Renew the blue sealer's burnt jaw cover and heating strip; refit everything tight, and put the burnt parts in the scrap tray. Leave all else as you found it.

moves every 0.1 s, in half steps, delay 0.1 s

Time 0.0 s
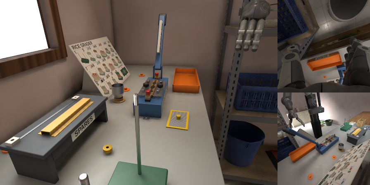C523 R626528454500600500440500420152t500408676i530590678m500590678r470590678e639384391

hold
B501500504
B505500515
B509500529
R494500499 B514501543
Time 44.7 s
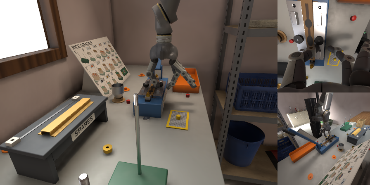C523 R519563424500600501597500477023t500476676i530623659m500523678r470624657e541433351

R507500535
R525498536
R517500545
R497502544m500494499
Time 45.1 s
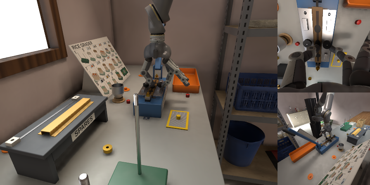C523 R519563431500600500597500477031t500475676i530623659m500529679r470624657e541435357

R494500540m500492498
R532500517m500491498
R568500492m500495499
R543500472m500500501
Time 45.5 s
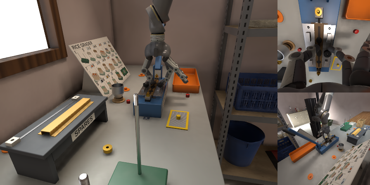C523 R523563437500600500597500477024t500474676i530623659m500522677r470624657e543434360

R495500467m500502501
R480502475
hold
Rt500504499
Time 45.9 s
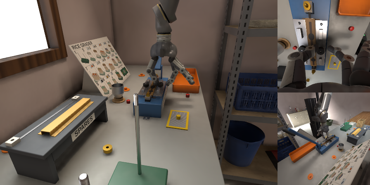C523 R523563432500600501597500477029t500470677i530623659m500523678r470624657e543432357

Rt500506499
Rt500507499
Rt500505499i500502498m500498500
R495502491t500506498i500501499m500495499r500499501
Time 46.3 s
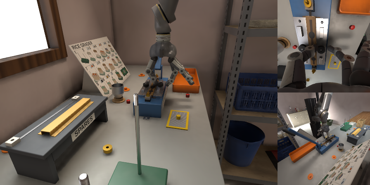C523 R523563432500600501597500477030t500470677i530623659m500523678r470624657e543432357

R484502485t500508497i500498501m500491497r500497503
R486502488t500510497i500494505m500489496r500494505
Ri500492506r500492506
R496500497t500507498i500493505m500490496r500492506
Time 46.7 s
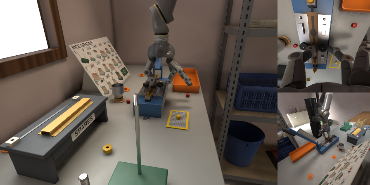C523 R521563430500600500597500477022t500474675i530616665m500519677r470620660e542433355

Rt500507498i500496503m500489496r500492506
Ri500499501r500492505
Rr500492505
Rr500492505
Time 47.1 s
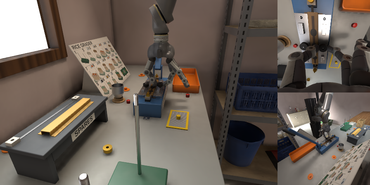C523 R521563430500600500597500477021t500474675i530608670m500519677r470610667e542433355

R498498500r500493504
Ri500499500r500493504
R498494500r500493504
R498490500
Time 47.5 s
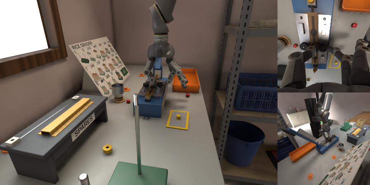C523 R521563431500600500597500477021t500474675i530607671m500519677r470602672e542433355

R498488500i500495503r500495503
R498486500i500493504r500495502
R498484500
R500482500
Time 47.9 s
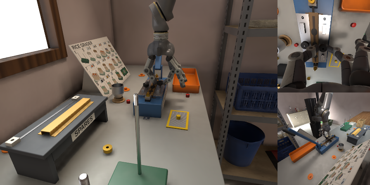C523 R521561430500600500597500477021t500474675i530604673m500519677r470596675e543432355

R500486502i500497501
hold
Ri500497501
Ri500496501
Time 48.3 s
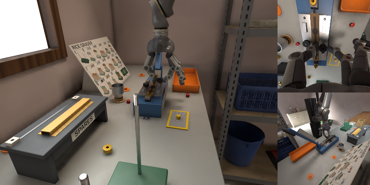C523 R521558431500600500597500477021t500474675i530597675m500519677r470594676e544431354

hold
R494490489500498500500e509488495
R486476474500492500500e515480482
R471472451500486500500e516478464
R456478427500478500500
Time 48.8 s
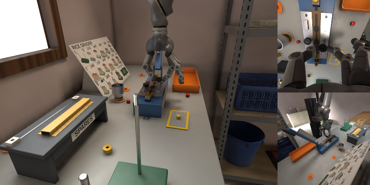C523 R519555427500600500598500481021t500474675i530594676m500519677r470594676e546427350

R448488413500474498500
R447492411500474500500
R447496411498472500500
R447498411498472500500
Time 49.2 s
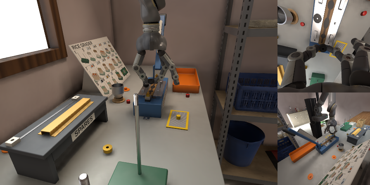C523 R509552410500600501600500498021t500474675i530594676m500519677r470594676e548424341

R445502411500472500500
R445506411500472500500
R447514411498472500500
R448524413498472500500
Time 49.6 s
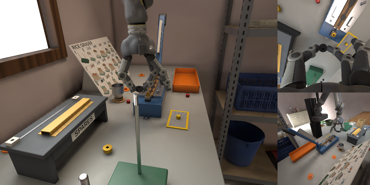C523 R495553388500600500597500523021t500474675i530594676m500519677r470594676e549424329

R451540420500472500500
R456556427500472502500
R467572440500474502500
R476584460500478502500
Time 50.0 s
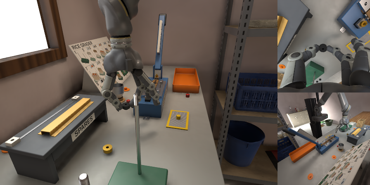C523 R485564370501600500590499543021t500474675i530594676m500519677r470594676e543431324

R485580478500484502500
R493566491500490502500
R500544500
R502526502
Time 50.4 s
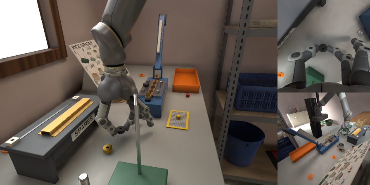C523 R482580365500600500585499553021t500474675i530594676m500519677r470594676e536440325

R500510500
hold
R502502500
hold
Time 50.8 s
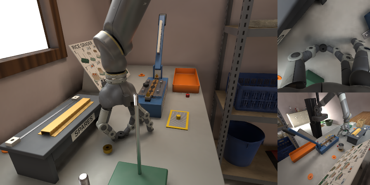C523 R482582365500600500585500553021t500474675i530594676m500519677r470594676e536440325

Rt500505499
Rt500502499m500495498
R500500500500500498500t500499500m500501500
Rt500498500m500502500
Rt500497500m500503500
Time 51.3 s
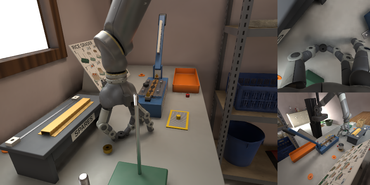C523 R482582366500600500585500553023t500474675i530594676m500520677r470594676e536440325

Rt500496500m500503500
Rt500496500i500504498m500505500r500504498
Rt500496500
hold
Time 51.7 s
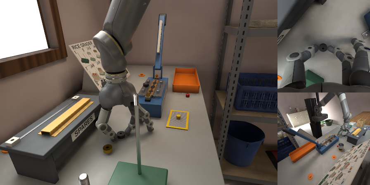C523 R482582366500600500585500553031t500470675i530596675m500524677r470596675e536440325

hold
Rt500498500
R500496500
R500492500
R502480500t500502500i500510495m500501500r500510495
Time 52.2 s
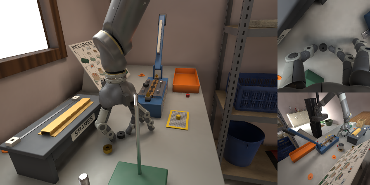C523 R482581366500600500585500553036t500467675i530598674m500526678r470598674e536440325

R502466502i500514492r500518490
R501446508500506500500i500520488m500501500
R506426517500512500500i500517489m500501500r500516489
R511420536500518500500i500511492r500511492
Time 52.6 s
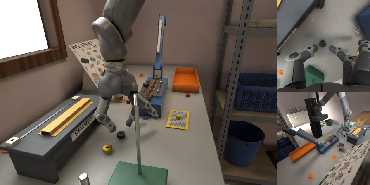C523 R483569367500600500587500549035t500469675i530619662m500527678r470616664e541433324

R518426557500524500500t500500501i500505495r500508494
R525442575498528500500i500503497r500504497
R530458585498528498500i500504496
R530474594500528498500i500503497
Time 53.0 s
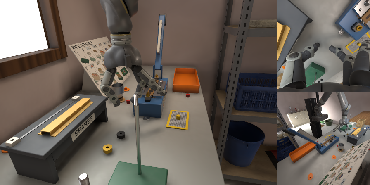C523 R488556383500600500595500530035t500469676i530621661m500528678r470624658e546427329

R530484596500528500500i500503497r500501499
R532492598500530500500r500502498
R532496598500530500500i500503497
R532500596500528500500
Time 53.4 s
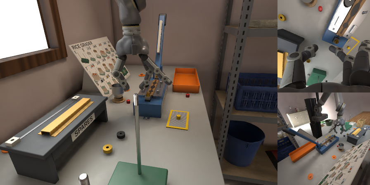C523 R495554404500600499600500508035t500469676i530619662m500528678r470623659e543429339

R532500598502528500500i500503497
R532502598502528500500i500503497
R532504596500528500500i500503497
R530508585500524500500
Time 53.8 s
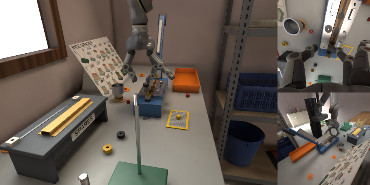C523 R502554426500600500599500486035t500469676i530616664m500528678r470623659e540434351

R525510573502518500500i500505496
R515516547502510500500
R507522521i500505496
R501516506i500505496
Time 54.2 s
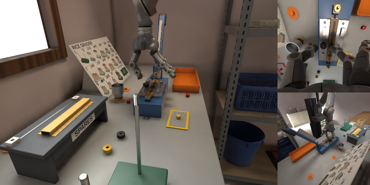C523 R506558437500600500597500477035t500469676i530620661m500528678r470623659e538439358

R502506500i500504496
hold
Ri500504496
hold
hold
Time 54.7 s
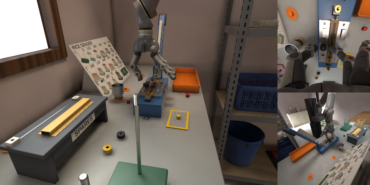C523 R506558437500600500597500477035t500469676i530621660m500528678r470623659e538439358

hold
R500508500t500505500i500504497m500496501r500502498
R500518502
R500520502t500502500m500498500
R500516500t500506499i500499501m500493498r500500499
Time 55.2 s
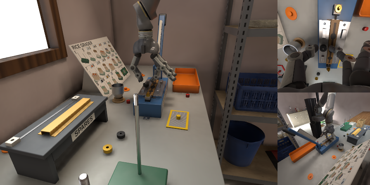C523 R506561438500600500597500477029t500473676i530624658m500525679r470622659e537441359

R500510500t500501500i500501499m500499500r500503497
R500508498t500501500r500505496
R506504489r500503497
R510502477i500502498m500501500r500504497
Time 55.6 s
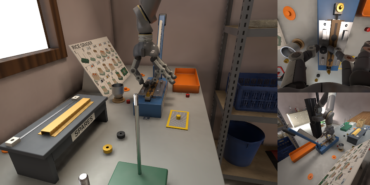C523 R506563437500600500597500477024t500475676i530623659m500523678r470623659e536441359

R508500473
R506500471r500501499
R510502461t500506499
R509502457t500507498r500501499
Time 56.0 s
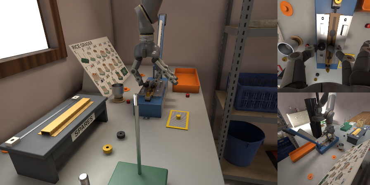C523 R507563432499600500597501477031t500469677i530623659m500523678r470623658e537438354

R472500482t500508498r500503497
R435500513
R459502530t500501500
R507500535t500499500
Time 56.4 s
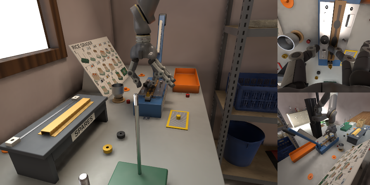C523 R499564430500600500597500477024t500476675i530623659m500523678r470623659e535442354

R525496536
R516498543
R497500548m500493498
R495502544m500491498
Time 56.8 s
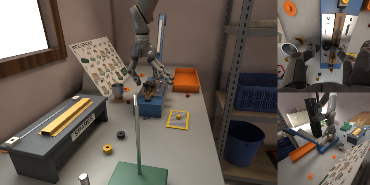C523 R503563437500600500597499477033t500475676i530623659m500531679r470622659e535444360

R532502519m500489498
R566500492e524462500
R541496472m500499500
R493498465m500503501
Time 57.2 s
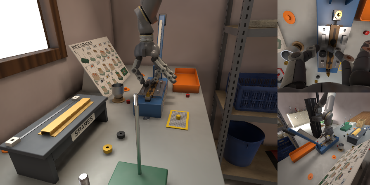C523 R511563440500600500597500477022t500475676i530623659m500520677r470622659e538440361

R476502460
R483504451
R502504446
R507504453t500507499m500501500
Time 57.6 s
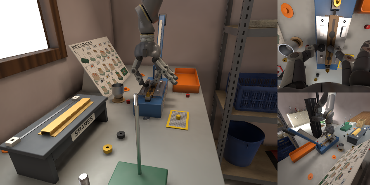C523 R507563432499600501597501477031t500469677i530623659m500523678r470622659e538438355

R470502481t500508499
R435500513
R459502530t500501500
R507500535t500499500
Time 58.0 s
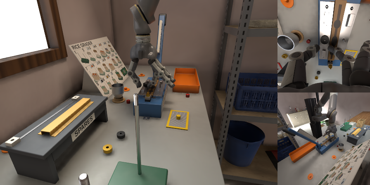C523 R499563430500600500597500477024t500476676i530623659m500523678r470622659e535442355

R525496534
R517498545
R497502548m500494499
R495502546m500491498
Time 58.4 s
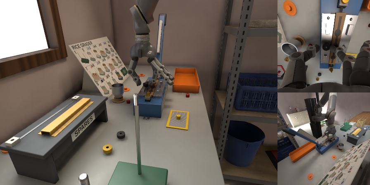C523 R503563437500600500597500477032t500475676i530623659m500530679r470622659e535444360

R532500519m500490498
R566498490
R541496472m500499500
R493500465m500503501
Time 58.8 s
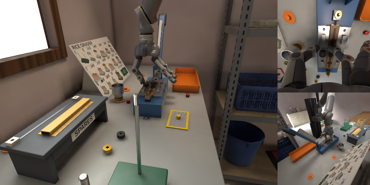C523 R509563440500600500597500477023t500475676i530623659m500521677r470622659e537441362

R474504460
R483504449
R502502446t500505499
R507502455t500508498
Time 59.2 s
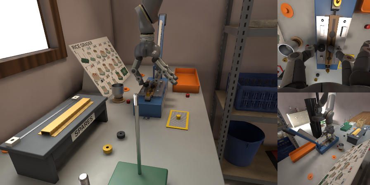C523 R507563432499600501597501477031t500468677i530623659m500523678r470622659e538438354

R470502483t500508498
R436500511
R459502528t500501500
R507502535t500499501
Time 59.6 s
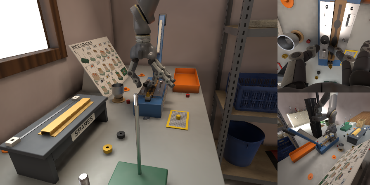C523 R499563429500600500597500477024t500476675i530623659m500523678r470622659e535442354

R523498536
R517498545t500499500
R499502546m500494498
R495502546m500491498
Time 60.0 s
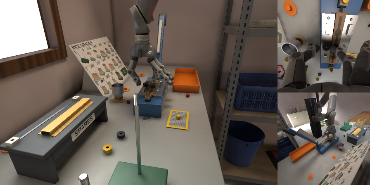C523 R503563435500600500597499477032t500475676i530623659m500531680r470622659e536442358

R530500519m500490498
R566500490m500493498
R541498472m500499500
R493498465m500502501
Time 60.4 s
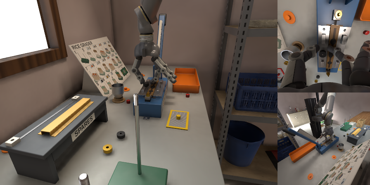C523 R511563439500600500597500477023t500474676i530623659m500521677r470622659e538440361

R474502460m500503501
R481502449
R502502446t500505499
R513502451t500508498
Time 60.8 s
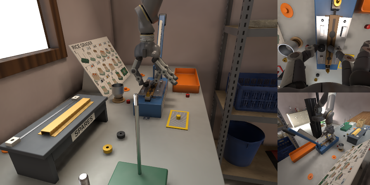C523 R507563432500600501597501477031t500469677i530623659m500523678r470622659e538438354

R512500472t500508498
hold
Rt500501500
Rt500499501
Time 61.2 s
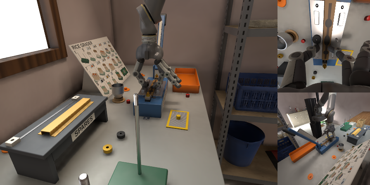C523 R509563426500600500597500477024t500476675i530623659m500523678r470622659e539436352

R494500501
R458500510
R430500522t500499500
R461502531
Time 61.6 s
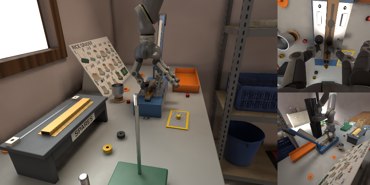C523 R503563428500600500597500477025t500475676i530623659m500523678r470622659e535441353

R509500534
R525498534
R516498543
R497500546m500494499
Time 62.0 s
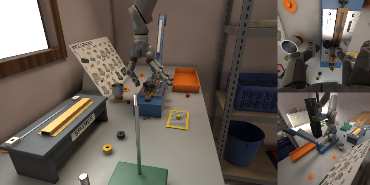C523 R503563434500600500597500477032t500474676i530623659m500530679r470622659e535443358

R495502546m500491498
R532502519m500489497
R566500490m500492498
R541496470m500499500
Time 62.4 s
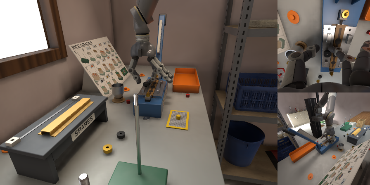C523 R507564441500600500597500477023t500474676i530623659m500521677r470622659e537441362

R493498465m500503501
R476504460
R483502449t500503499
R504502446t500506498
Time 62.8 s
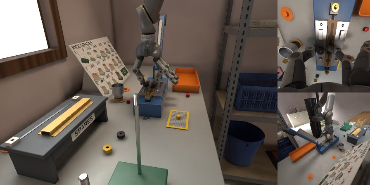C523 R507563434499600501597501477031t500469677i530623659m500523678r470622659e537439356

R507502455t500508498
R470500483t500508498
R435500513
R459502530t500501500
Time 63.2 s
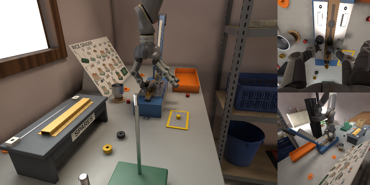C523 R503563428500600500597500477024t500476675i530623659m500523678r470622659e535441353

R507502535t500499500
R525498534t500498501
R516498543
R497500548m500494499
